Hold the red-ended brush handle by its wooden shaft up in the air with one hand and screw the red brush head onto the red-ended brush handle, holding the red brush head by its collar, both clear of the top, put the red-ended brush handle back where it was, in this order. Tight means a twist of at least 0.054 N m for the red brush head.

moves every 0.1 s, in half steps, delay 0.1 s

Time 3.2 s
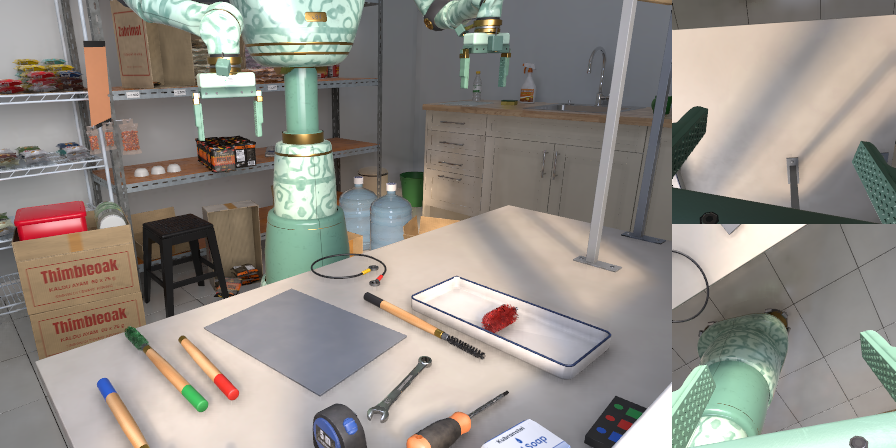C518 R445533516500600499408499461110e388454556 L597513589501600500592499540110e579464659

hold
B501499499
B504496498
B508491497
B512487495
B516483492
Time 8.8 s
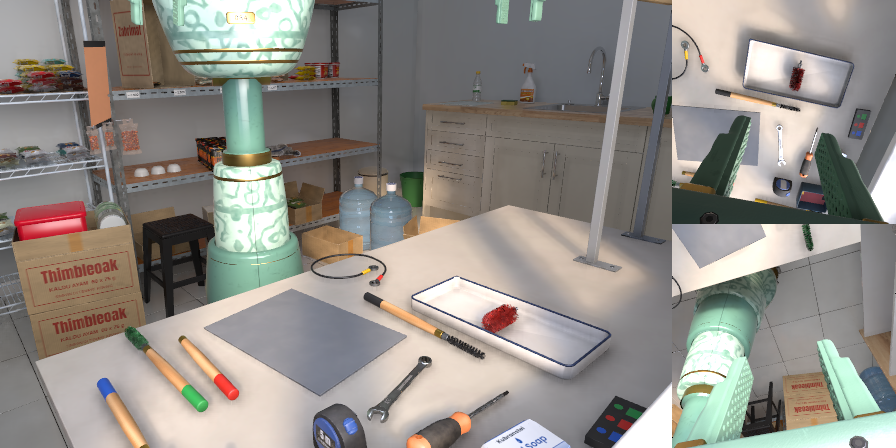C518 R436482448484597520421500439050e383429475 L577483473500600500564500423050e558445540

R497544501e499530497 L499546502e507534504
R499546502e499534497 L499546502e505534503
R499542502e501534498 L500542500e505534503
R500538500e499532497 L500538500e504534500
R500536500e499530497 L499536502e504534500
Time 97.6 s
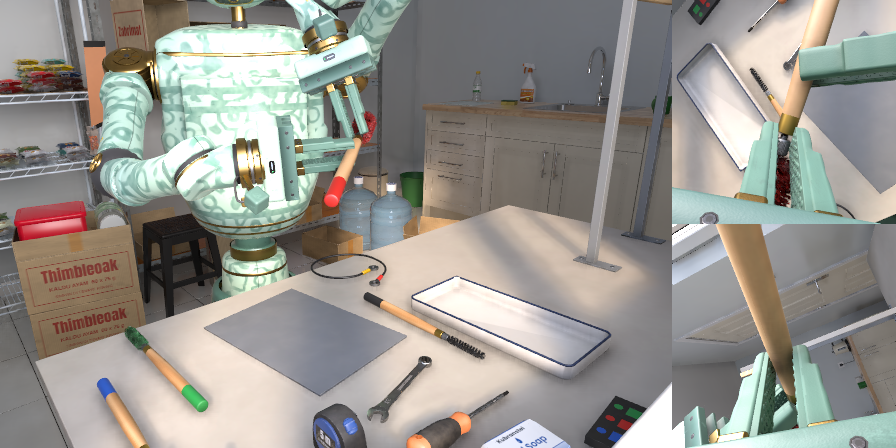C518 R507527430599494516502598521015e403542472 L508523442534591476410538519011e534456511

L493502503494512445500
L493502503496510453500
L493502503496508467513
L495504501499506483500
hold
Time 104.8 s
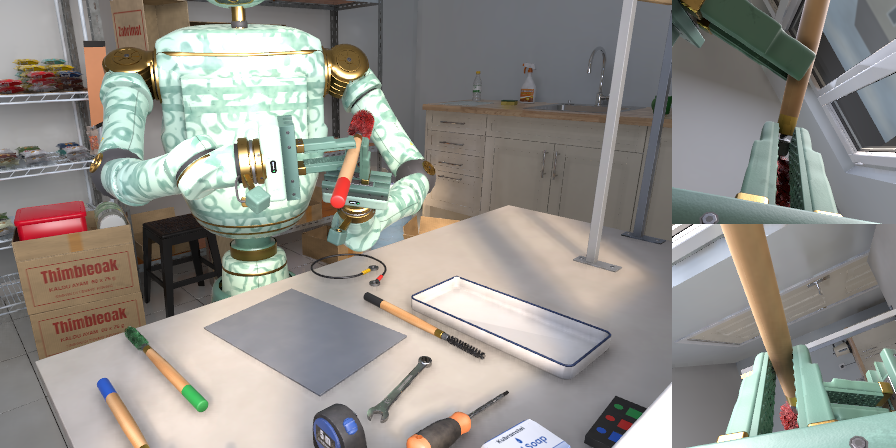C518 R507526430599494515503598521015e403543472 L509524442494417444598506482010e547560535

L502498501490510443500
L502496501488512442500
L500496500487512443500e544434485
L499496502489510444500
L499498502490510443500
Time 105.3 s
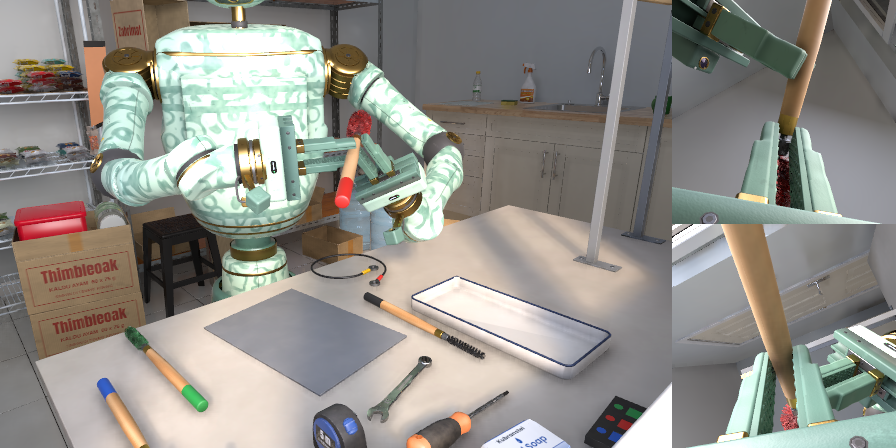C518 R507527430599494515503598521015e403543472 L509524442445429456584452474010e562544532

L499498502490512443500
L500498500490512443500
L500498500490510443500
L500498500490510443500
L502498501490512443500
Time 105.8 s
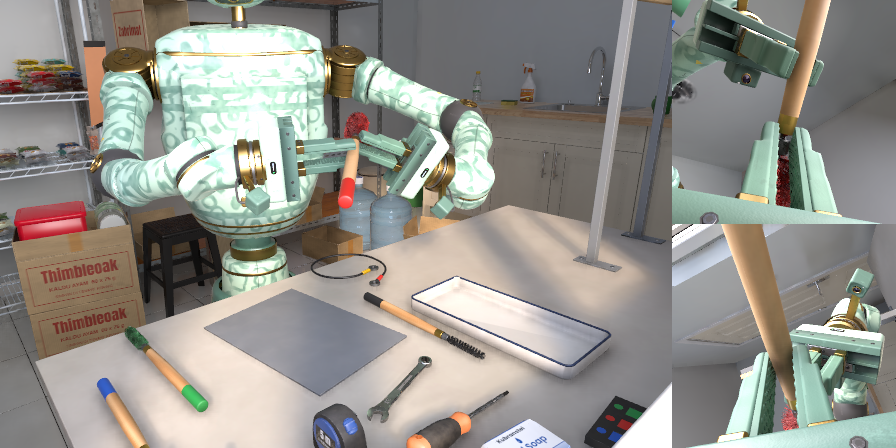C518 R507527430599494515503598521015e403543472 L509524442412466468543413474010e569527529

L500498500490512443500
L500498500490510443500
L499498502490510443500e502426485
L497498501491512441503
L497498501495510455500
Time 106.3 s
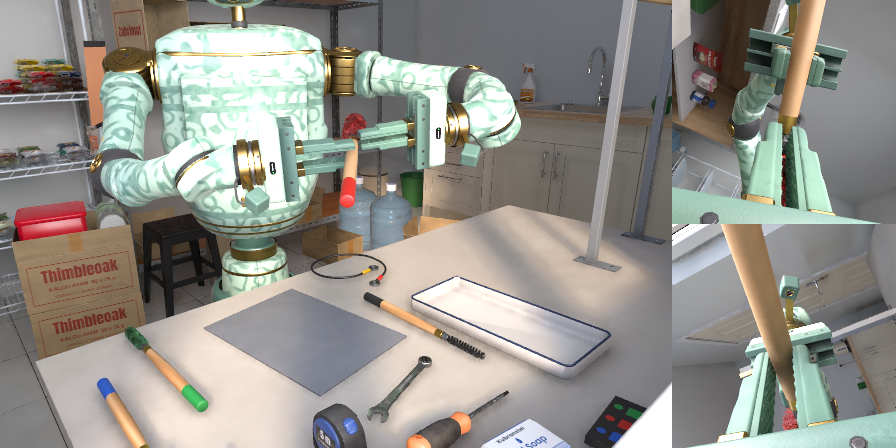C518 R507527430599494516502598521015e403543472 L509524442404515479489402481005e571509525

L497496501498504480500
hold
hold
L493498503503486523540
L488498504503472549540
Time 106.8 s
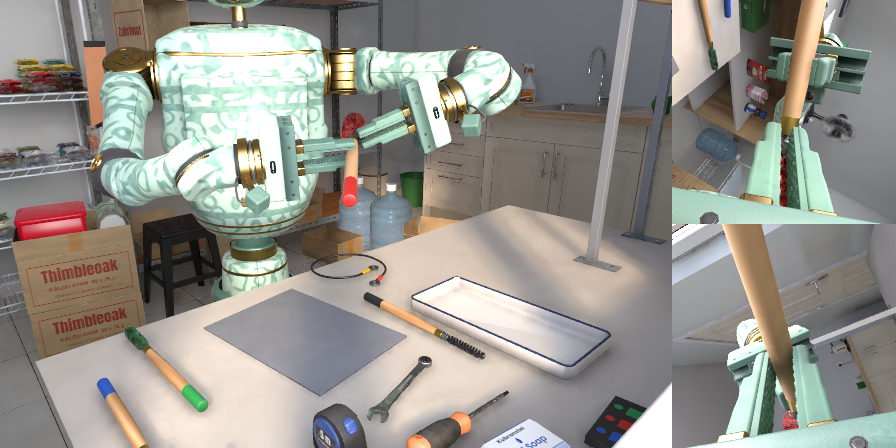C518 R507527430599494516502598521015e403542472 L509524442408534482469406484007e571501523

L490498505506470576517
L494498506506474595500
L496498502505476604500
L498496503506476606500e461632526
L501496503506474606500
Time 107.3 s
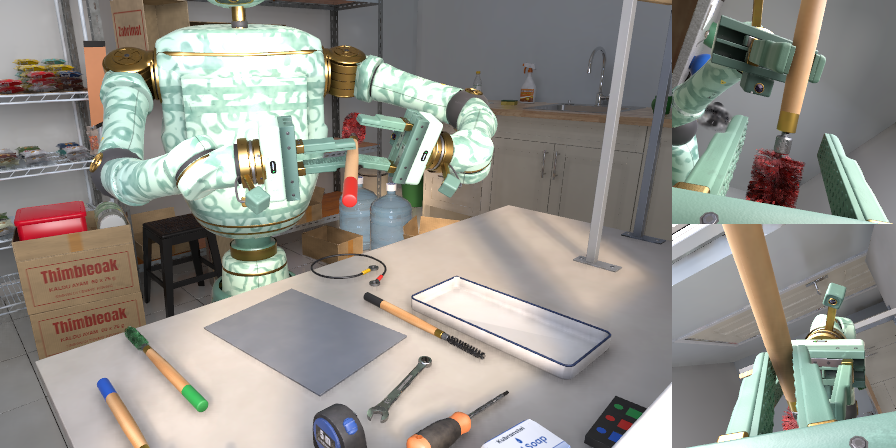C518 R507527430599495516502598521015e403542472 L507523443413470461540411479054e572527533

L501496503506474606500
L503496502507476609500
L505496503507476609500e375618509
L505498503508474607500
L508500502509474606500
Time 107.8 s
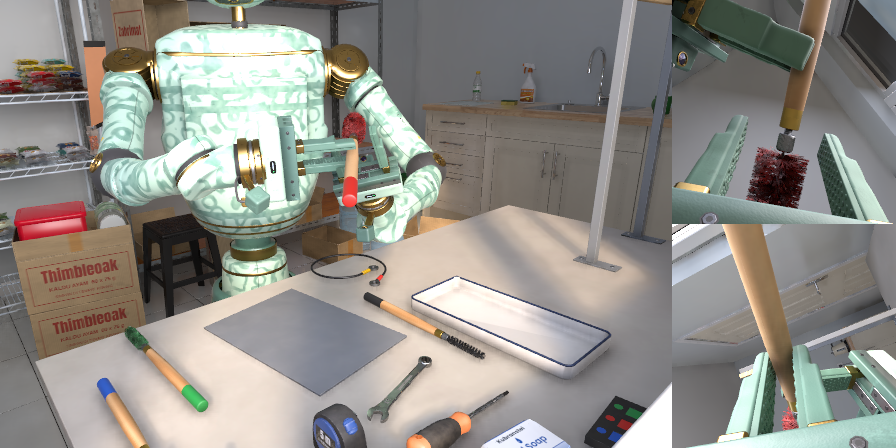C518 R507527430599494516502598521015e403542472 L507522443483418446599486491054e549560538

L508500502508476607500e325558492
L507502504507478605492e325530483
L504504505507480586500
R499500502 L502504504505486561500
L503502502503492534500
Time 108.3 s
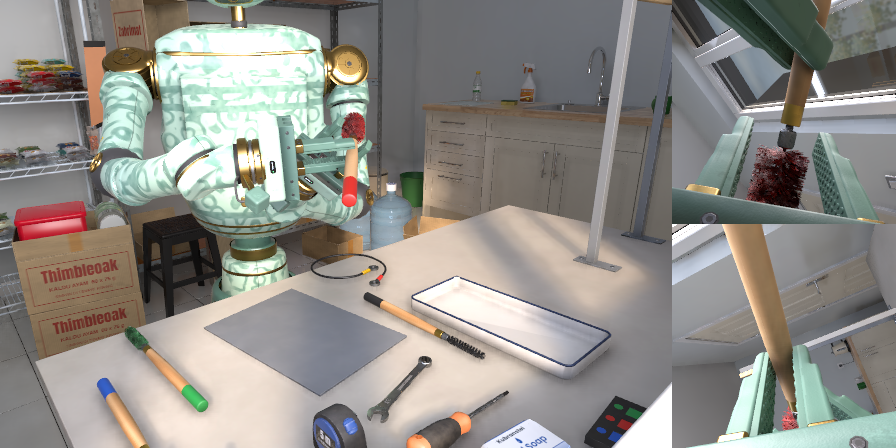C518 R507527430599494516502598521015e403542472 L509522444563444446571570511046e506573535

L502502501
hold
hold
L499500502500500500497
L501500503
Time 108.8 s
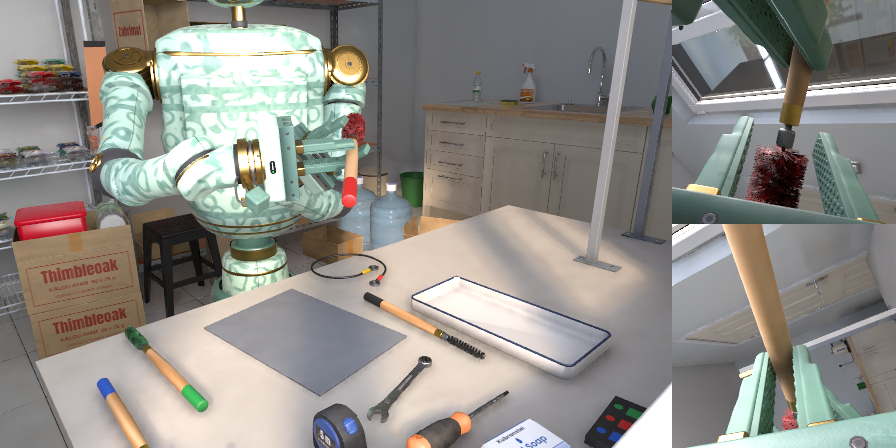C518 R507527430599494516502598521015e402542472 L509522444573455448559579514046e498572534

L502500501500500500497
hold
L499498502500500500497
L499498502
L499498502500500500497
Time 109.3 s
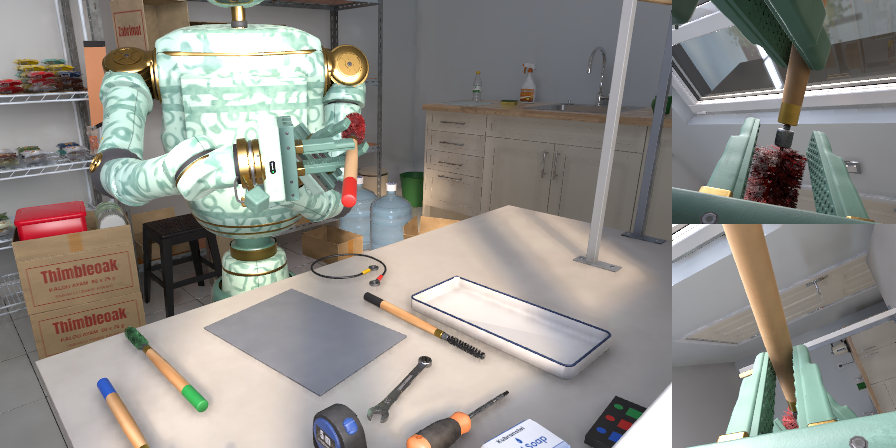C518 R507527430599494516502598521015e402542472 L509523444573455448559579514037e498573534

hold
hold
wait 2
L500498500499502486500
L500498500498506468500
L499498502498510450500
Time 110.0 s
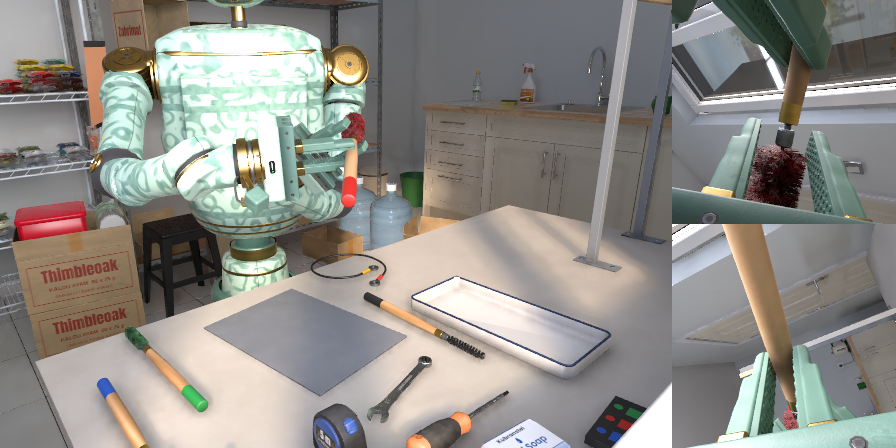C518 R507527430599494516502598521015e402542472 L509522444571452448562577514035e500573534

L499496502496514437500
L497496501496516430500
L497496501496516430500e629470507
L497498501496514430500
L497498501496514430500
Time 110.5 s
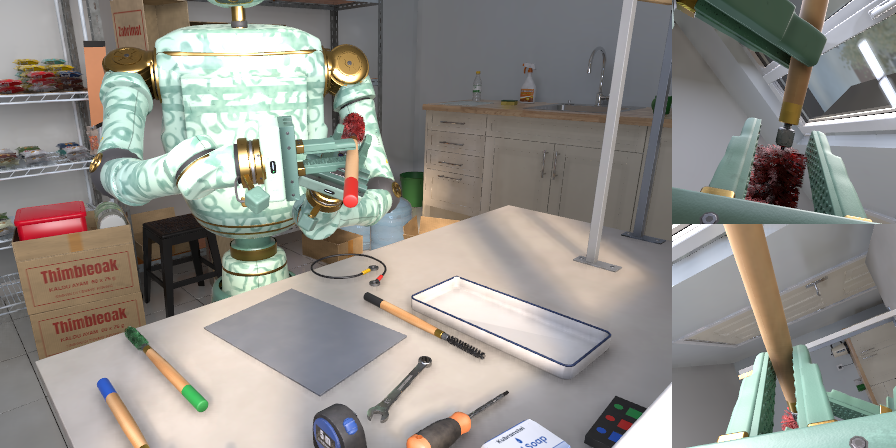C518 R507527430599495515502598520015e402542472 L508522444526422444595530501035e529571538

L496498500496516430500
L495498501496516430500
L497500501497516428500
L497502501497516428500
L497502501494516429500
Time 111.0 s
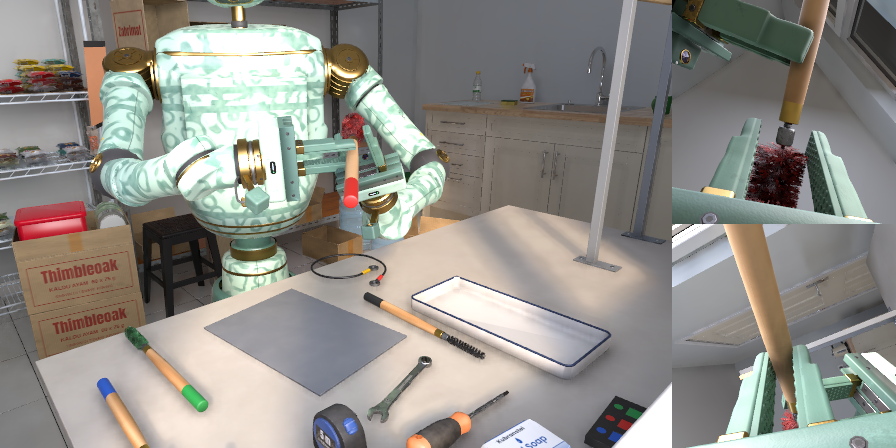C518 R507527430599494515502598521015e402543472 L507522444463423447593465487035e557554538

L497502501494516429497e559406487
L497502501496516430500
L500502500496516430500
L500502500495516427500
L500502500495516427500
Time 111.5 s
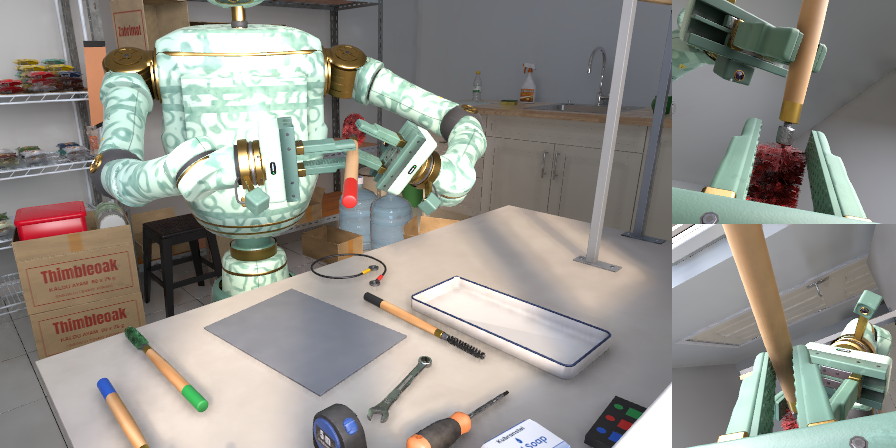C518 R507527430599494515503598521015e402543472 L506523444417462459549415478035e571530535

L502502501494516429500
L502502501494516429500
L503502499494516429500
L503502499494516429500e489408472
L501502498494516429500
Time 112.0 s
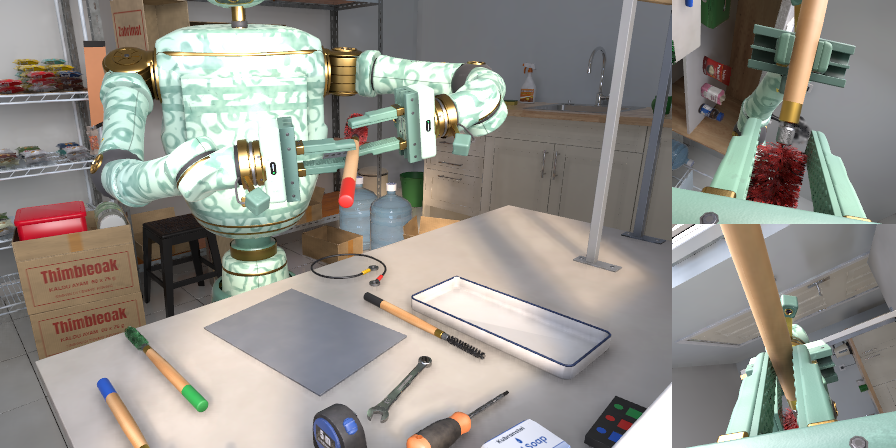C518 R507527430599494515503598521015e403543472 L506524444406522474482404480035e574507529

L501500498492516428500
L501500498492516428500
L501500498495516427500
L501498498495516427500
L501498498492516428500
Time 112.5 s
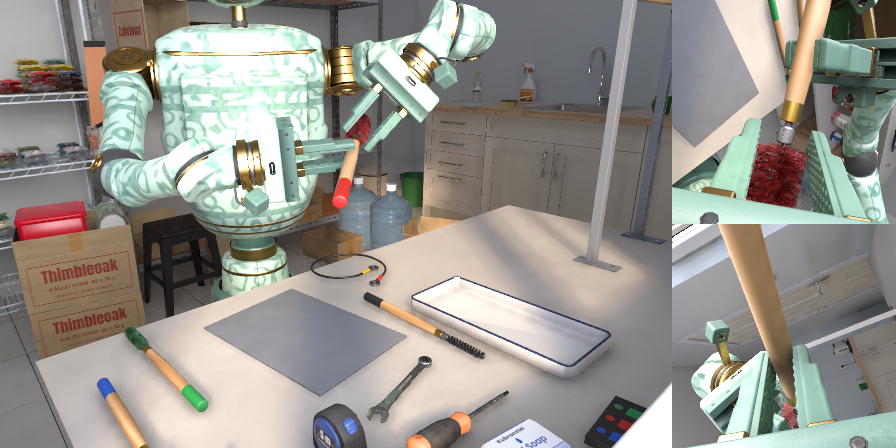C518 R507527430599494515503598521015e402543472 L507524444437576483424435492035e566483521

L500498500492516428500
L500498500494516429500e424420475
L498498499494516429500
L498496499494516429500
L498496499494516429500
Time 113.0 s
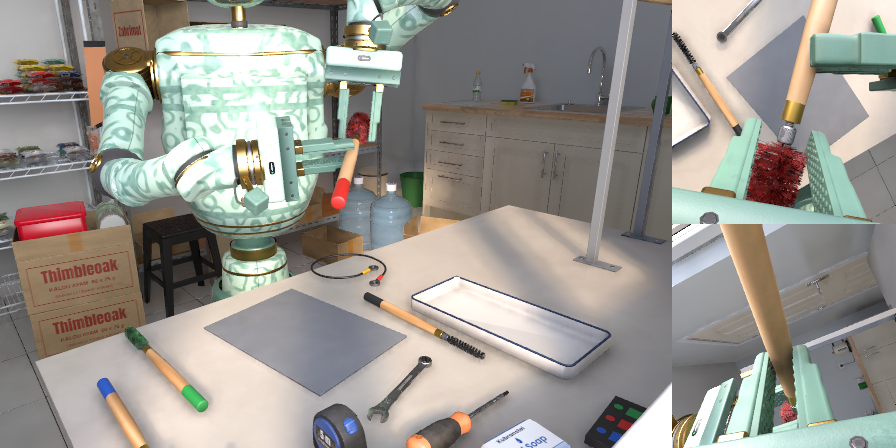C518 R507527430599494516502598521015e402542472 L507525444495599484400496507035e548463514

L498496499492518428500
L498496499492518428500
L498496499495516431500
L498496499495512443500e417494483
L498496499497510458519
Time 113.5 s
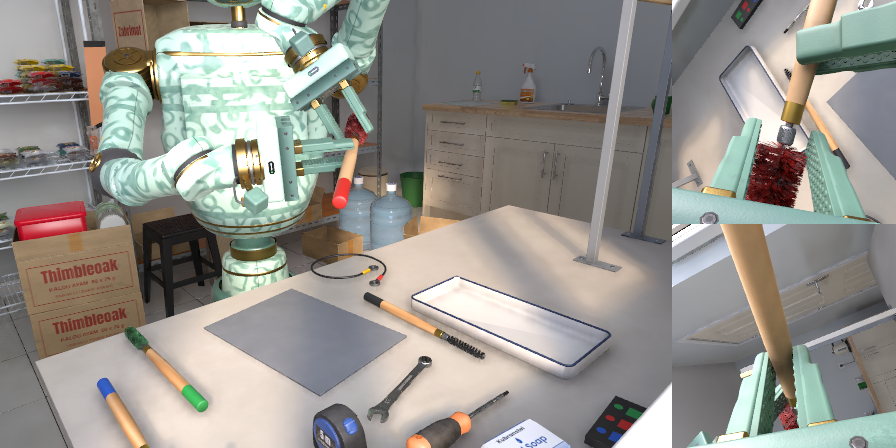C518 R507527430599494516502598521015e402542472 L508525444553581475421558519035e521451509

L498498499499506478500
hold
L498500503
hold
hold
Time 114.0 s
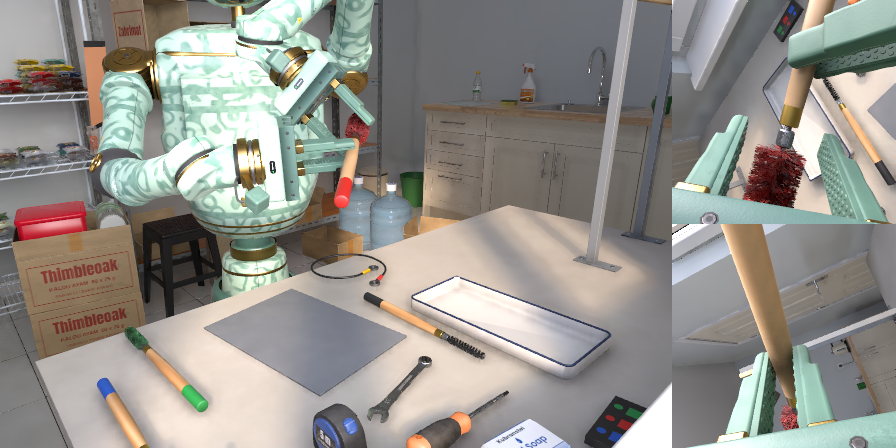C518 R507527430599494516502598521015e402542472 L508525444566569471434572521054e513451507

hold
L499500502502498520500
L499502502505496543500
L501502503505488569500
L499500502507482589500
L497500501511480598500
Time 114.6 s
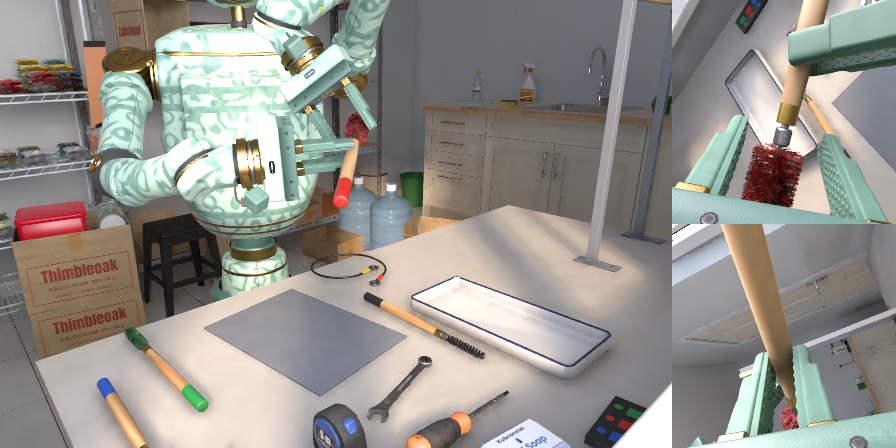C518 R507527430599494516502598521015e402542472 L507525444545586475415550519054e527453509

L497500501510480599500
L497500501510478599500
L497498501510478599500
L496498502510478599500
L497498501509478601500
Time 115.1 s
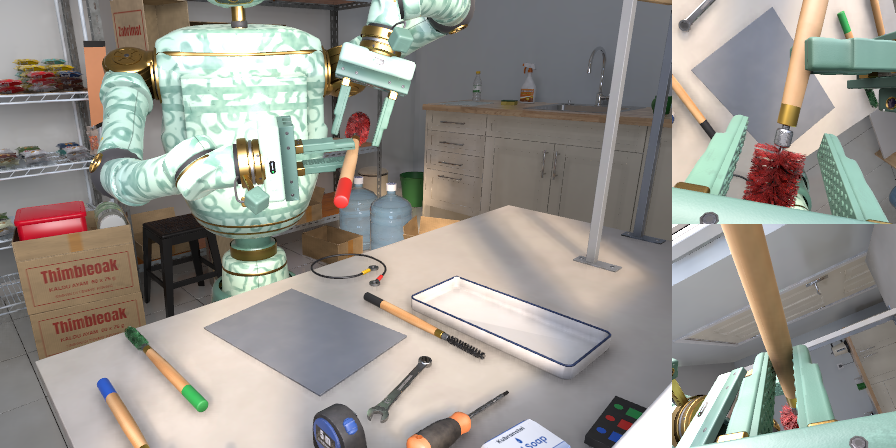C518 R507527430599495516502598521015e402542472 L507525444462591485408462501054e560475517

L497498501509478601500
L497496501510478599500
L496494502510478599500
L497494501509478601500e513614536
L498494499509478601500
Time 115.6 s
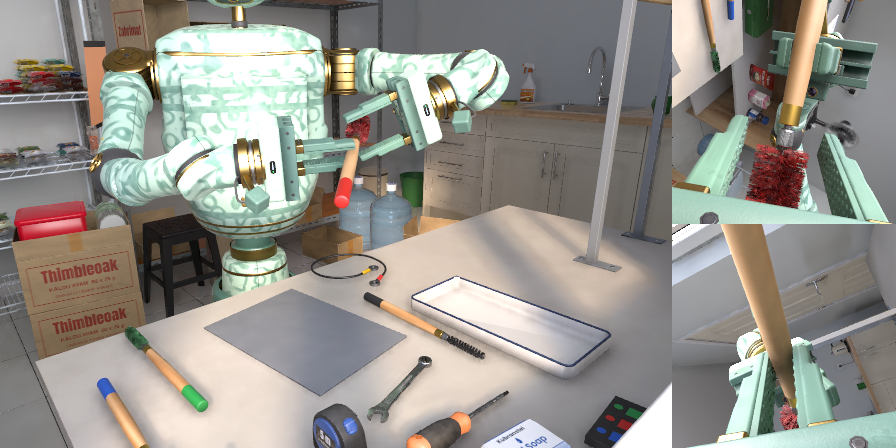C518 R507527430599495516502598521015e402542472 L506524444407528478476405482054e573506527

L500494500509478601500
L500494500511478602500
L502494501511476602500
L502494501512476601500e438620521
L504496500512478601500
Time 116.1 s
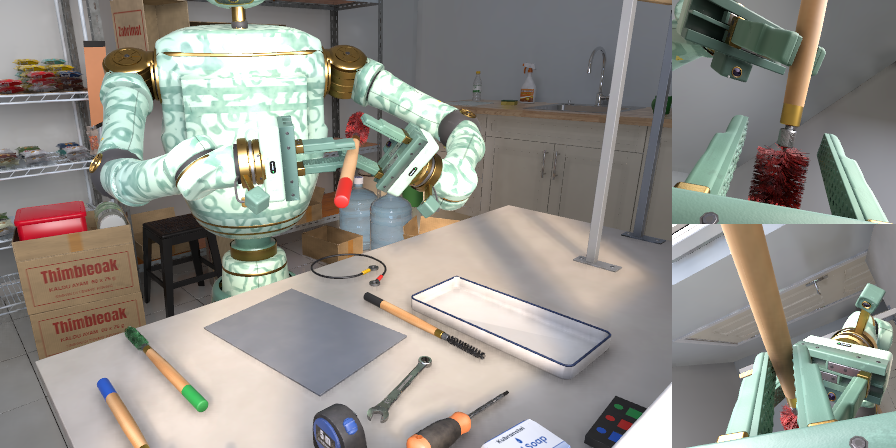C518 R507527430599495516502598521015e402543472 L507522444426447458564427477054e568538535

L505498499511478602500
L505500499511476602500
L506500501512476601500e364596509
L505500503512478601500
L505502503512478601500
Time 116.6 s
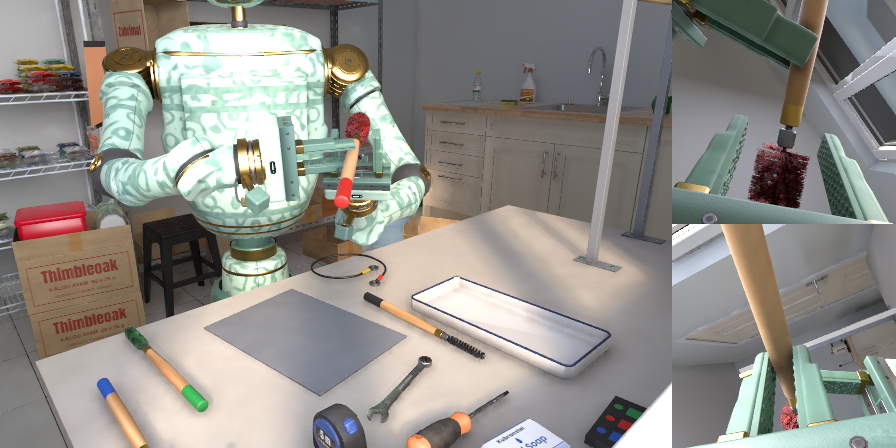C518 R507527430599494516502598521015e403542472 L509522444503418443599510491054e540566539

L503504502511478598492
L502504501510482581500e356510483
L502504501507488558500
L502502501504492533500
hold
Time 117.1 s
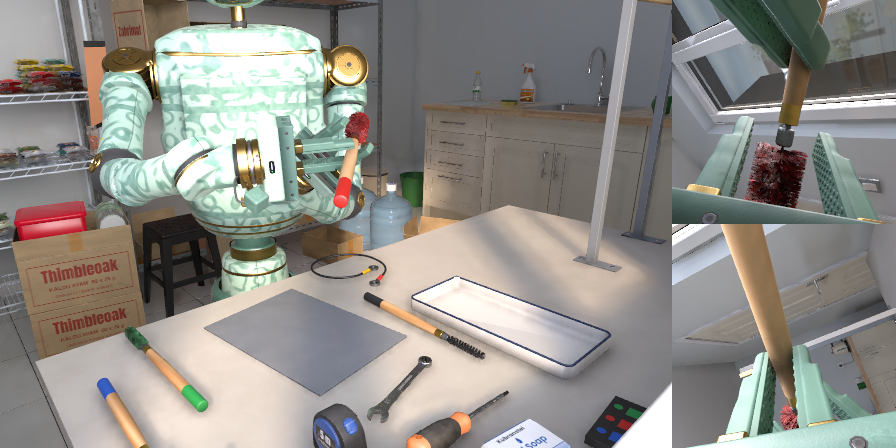C518 R507527430599494516502598521015e402542472 L510523444567451444564576509046e502574537

hold
hold
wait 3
L499498502500500500497
hold
hold
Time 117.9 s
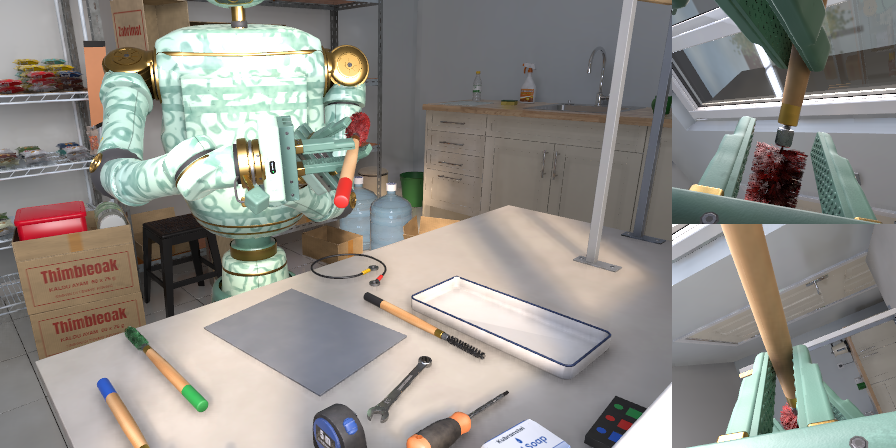C518 R507527430599494516502598521015e402542472 L510523444570455445560579511043e499574536

L499500502500500500497
hold
L500498500500500500497
hold
L499498502500500500497
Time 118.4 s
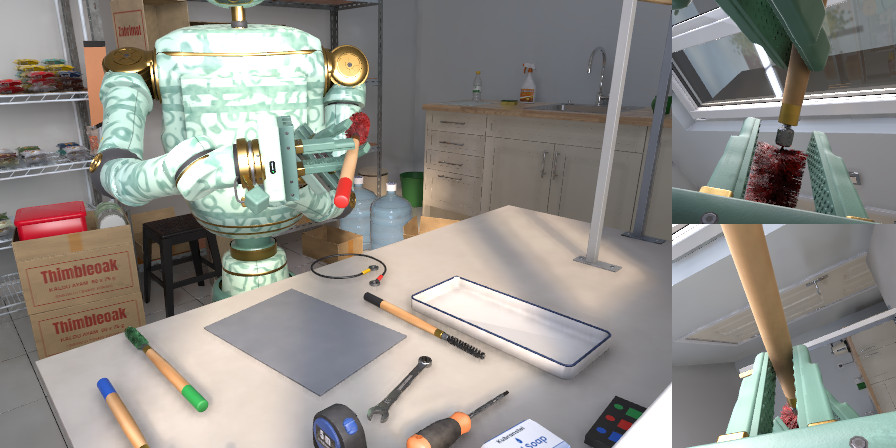C518 R507527430599494516502598521015e402542472 L510523444570455444560579511037e499574536

hold
hold
hold
L499498502498504485500
L499498502496508467500
L500498500495512450500
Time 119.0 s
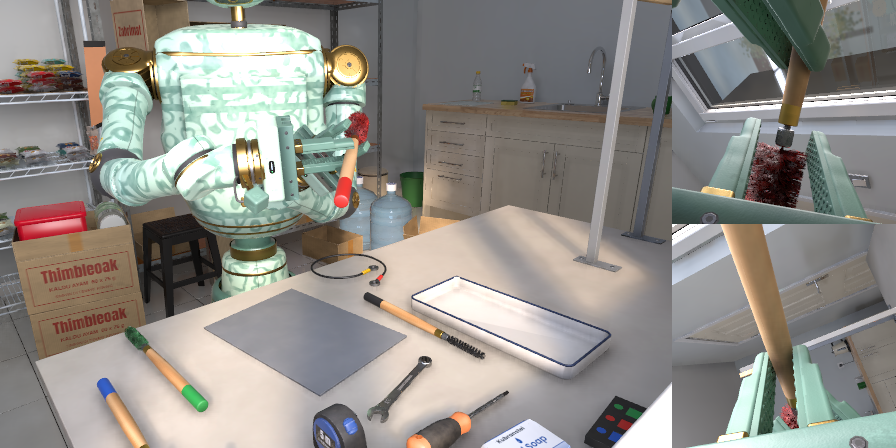C518 R507527430599494516502598521015e402542472 L510523444565449444566574509035e501574536

L497496501492514437500
L497496501490514431500
L497496501493514430500
L497496501493514430500e621454501
L496498502491516429500
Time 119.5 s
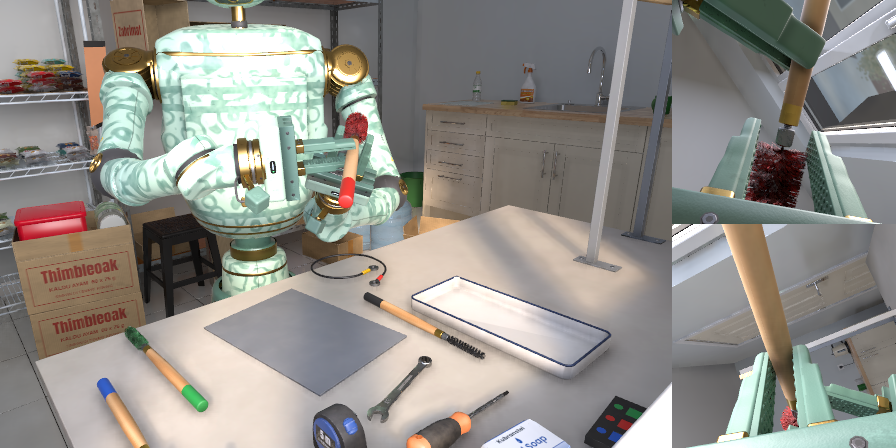C518 R507527430599495515502598521015e402542472 L508522444516420442597524495036e530571539

L497498501491516429500
L497498501491514429500
L496498502493514430500
L496500502493514430500
L497500501491516429500
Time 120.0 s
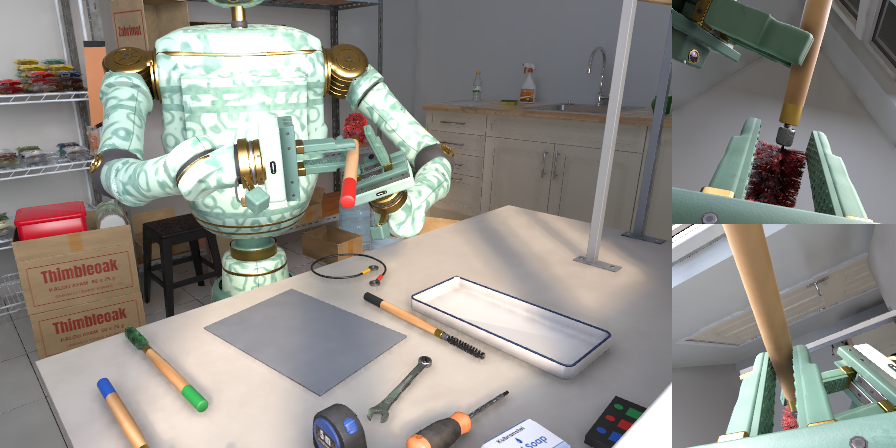C518 R507527430599494515502598521015e402543472 L507522444455426450589458481036e557553538

L497500501491516429500
L497500501491514429500
L497502501491514429500
L499502502493516430500e529408480
L500502500493516430500
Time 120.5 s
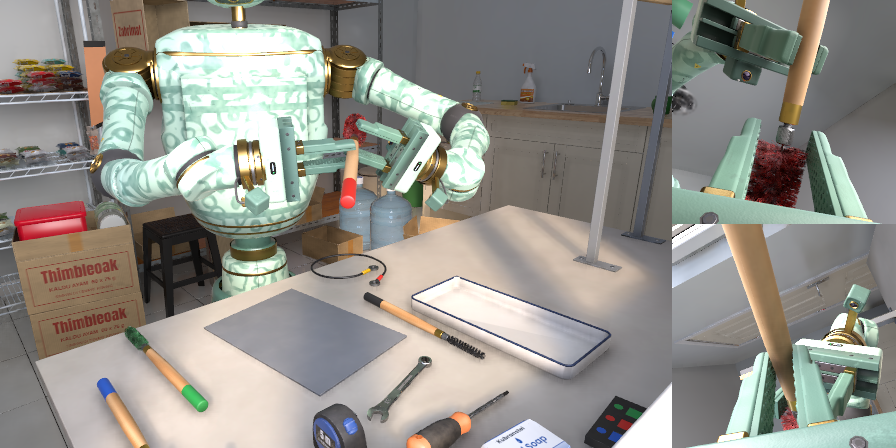C518 R507527430599494515503598521015e402543472 L506523444412469464541412477035e570531534

L500502500491514429500
L500502500492514428500
L500500500492516428500
L500500500491516429500
L500502500491516429500
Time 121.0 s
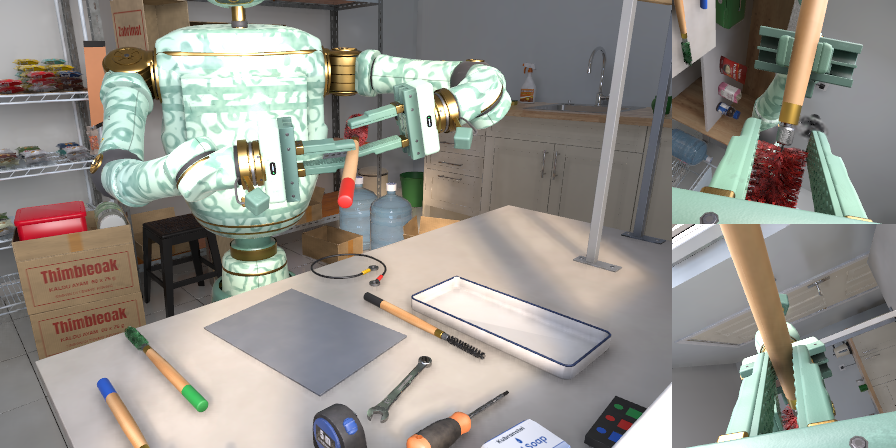C518 R507527430599494515503598521015e402543472 L507524444407529477475405482035e573508528

L500500500492516428500
L500500500492516428500e467410469
L500500500492516428500
L500500500492516428500
L498498499492516428500
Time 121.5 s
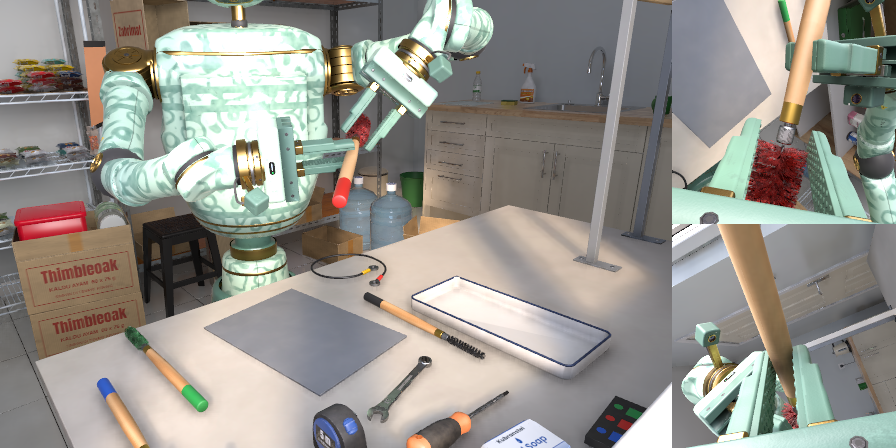C518 R507527430599494516503598521015e403542472 L507525444442580485420441495035e566485521

L498498499491516429500
L498498499491516429500
L500498500492516428500
L498498499492516428500
L497498501494516429500e401438478
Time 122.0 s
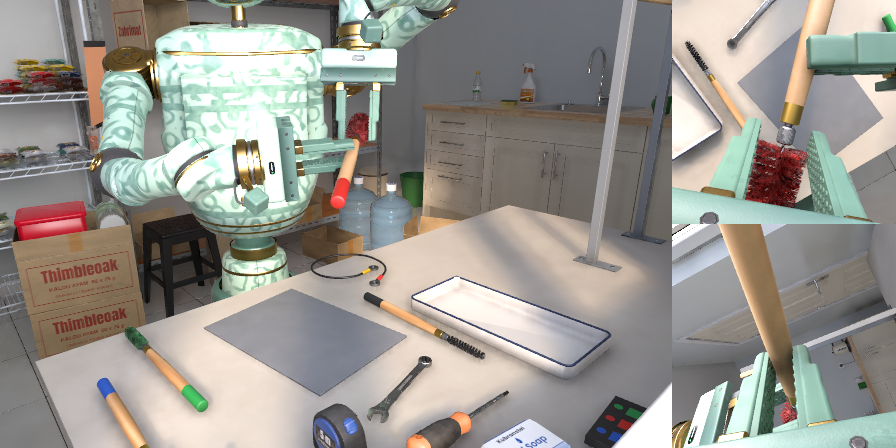C518 R507527430599494516502598521015e403542472 L508525444501598482401503511035e550465514

L497496501494516429500
L497496501492516428497
L497496501492516432500
L497498501494512445500
L497498501497510458519
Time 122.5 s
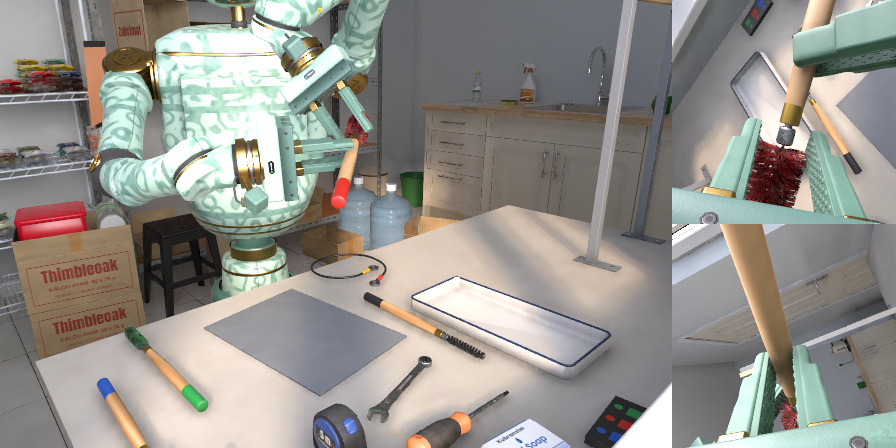C518 R507527430599494516502598521015e402542472 L508525444557578472425562521035e523453509

L497498501497506477500
L496500502500502493500
L498500503
hold
hold
L499500502502498520500
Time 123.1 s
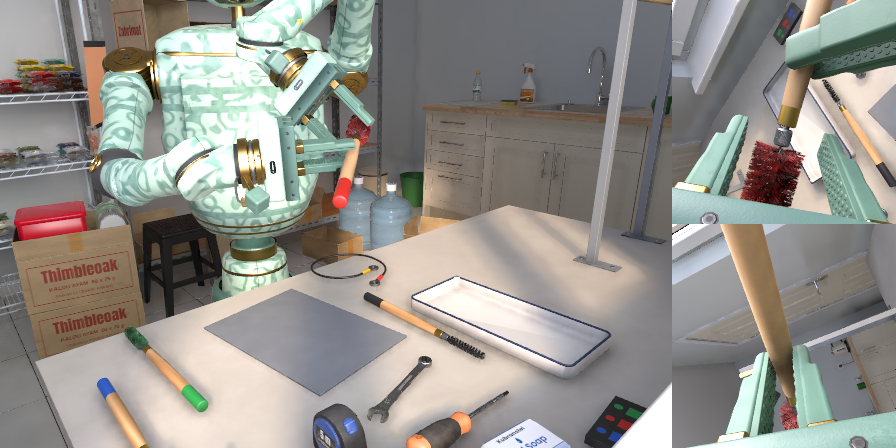C518 R507527430599494516502598521015e402543472 L508525444566568470435573522054e513452507

L502502501506496544500
L503502502507490570500
L499502502510482588500
L497500501512480596500
L497500501513478599500
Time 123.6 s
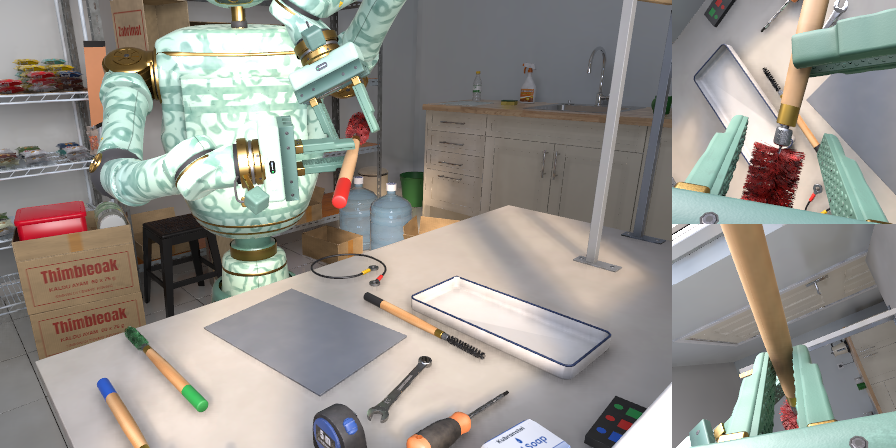C518 R507527430599495516502598521015e402542472 L507525444529593478408534519054e535456511

L496500502512478601500
L496498502512478601500
L497498501512478601500
L497498501512478601500
L497498501512478601500e553612539
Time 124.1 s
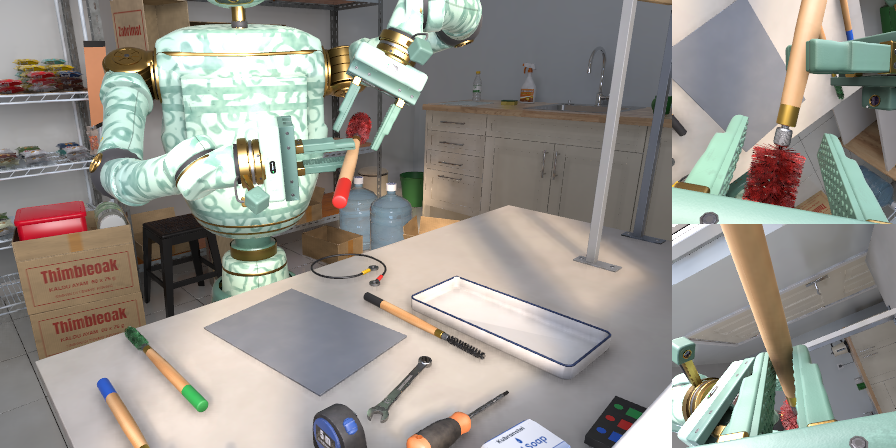C518 R507527430599495516502598521015e402542472 L507525444446583486416445498054e563482518

L497496501510478599500
L497494501510478599500
L499494502512478601500
L499494502512478601500
L497494501512478601500
